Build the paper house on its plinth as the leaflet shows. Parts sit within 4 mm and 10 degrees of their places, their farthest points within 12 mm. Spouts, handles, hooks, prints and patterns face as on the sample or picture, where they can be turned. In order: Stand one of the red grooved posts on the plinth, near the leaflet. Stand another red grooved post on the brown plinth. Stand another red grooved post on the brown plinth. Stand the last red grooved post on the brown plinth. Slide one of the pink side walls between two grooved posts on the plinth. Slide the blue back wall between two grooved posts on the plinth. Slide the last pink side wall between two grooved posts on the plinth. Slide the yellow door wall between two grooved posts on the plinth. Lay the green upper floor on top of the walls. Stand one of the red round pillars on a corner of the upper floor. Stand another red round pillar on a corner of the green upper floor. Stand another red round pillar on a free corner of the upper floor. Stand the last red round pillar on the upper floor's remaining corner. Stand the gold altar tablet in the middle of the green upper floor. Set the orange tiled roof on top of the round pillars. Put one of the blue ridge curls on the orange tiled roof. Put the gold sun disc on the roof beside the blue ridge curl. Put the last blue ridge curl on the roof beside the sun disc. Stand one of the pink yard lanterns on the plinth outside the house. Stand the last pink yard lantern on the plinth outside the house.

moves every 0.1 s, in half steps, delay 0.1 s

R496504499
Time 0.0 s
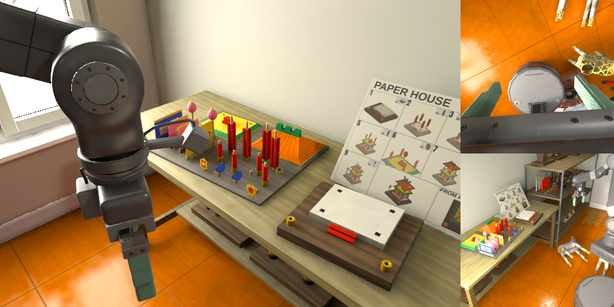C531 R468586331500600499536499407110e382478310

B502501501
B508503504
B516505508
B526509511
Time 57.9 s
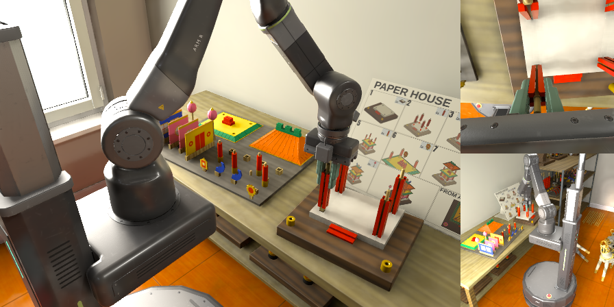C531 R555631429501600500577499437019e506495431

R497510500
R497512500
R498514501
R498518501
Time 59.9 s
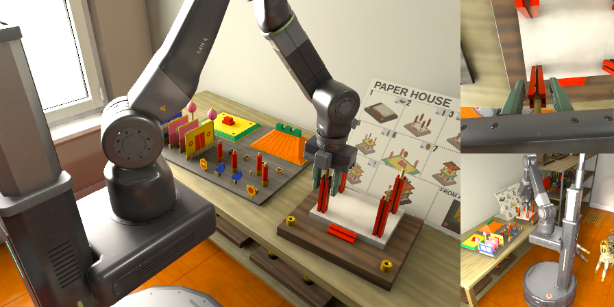C531 R555635429500600500577500437036e508496432

R497438500
R497418500500500500490
R496416501
R494430505
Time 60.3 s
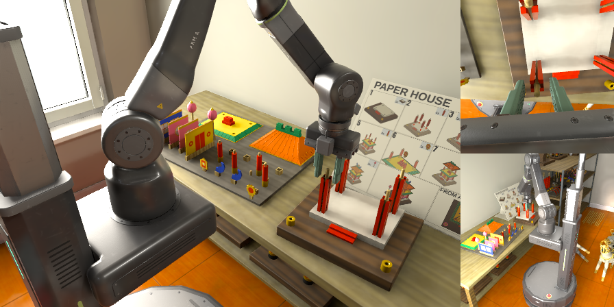C531 R555624429501600500578500437036e500491430

R479450523
R461470541
R441484561
R427490573
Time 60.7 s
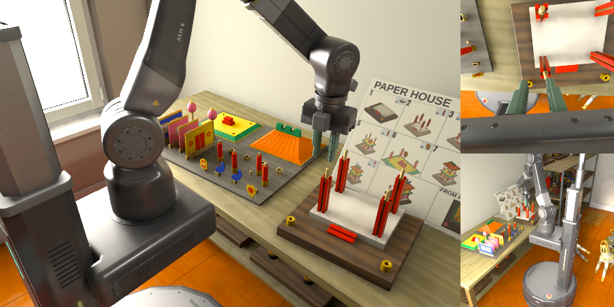C531 R551613433501600500578499437026e489485429

R420496581
R422500582
R422502582
R420504581
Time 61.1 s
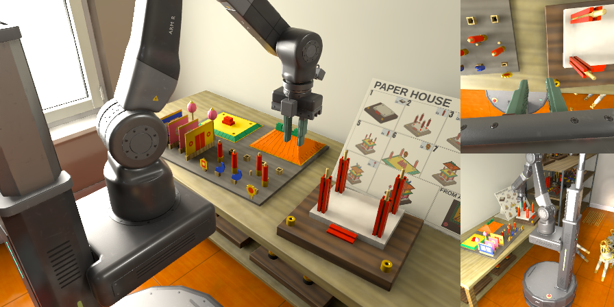C531 R533612452501600499577499437026e476482435

R420506581501502502500
R422506582
R423508581
R423510581
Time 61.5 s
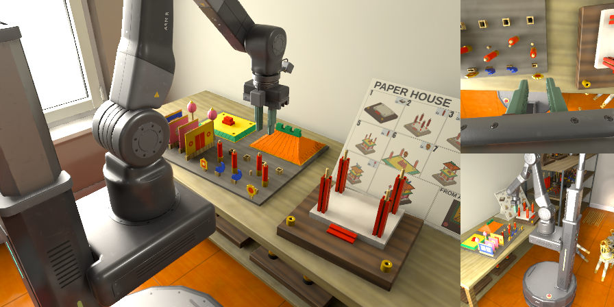C531 R516613469501600499577499436026e468481440

R422512582
R422514582
R423514581
R423516581
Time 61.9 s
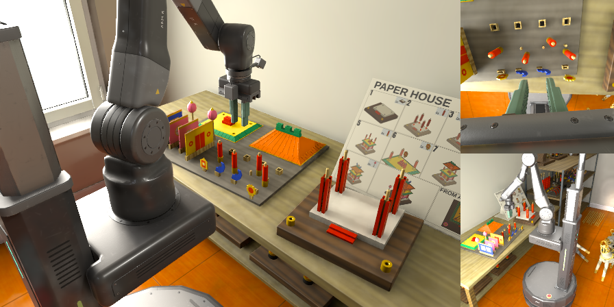C531 R500616487501600499577499436026e462482448

R423516581
R423518581501502502500
R423520581
R423524581
